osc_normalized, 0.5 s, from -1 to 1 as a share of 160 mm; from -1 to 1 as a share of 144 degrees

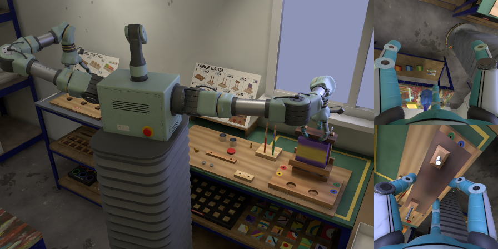R 316 -673 280, 8 -2 -100, -96 25 -8, 65, tips 0 -50 147, 29 18 146, -32 19 146. L 243 459 441, 0 0 -100, 48 -88 0, 142, tips 0 82 147, 71 -41 147, -71 -41 147. Base. Camera -1136 -600 1131, 81 29 -50, 32 -95 -3

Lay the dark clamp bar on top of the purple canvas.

[-0.005, -0.004, -0.010, 0.000, 0.000, 0.000, 0.11, 0.000, -0.075, 0.008, 0.016, 0.055, 0.012, -0.006, 0.041, 0.007, 0.000, 0.000, 0.000, 0.000, 0.000, 0.000, -1.00, 0.000, 0.000, 0.000, 0.000, 0.000, 0.000, 0.000, 0.000, 0.000, 0.000, 0.000, 0.000]
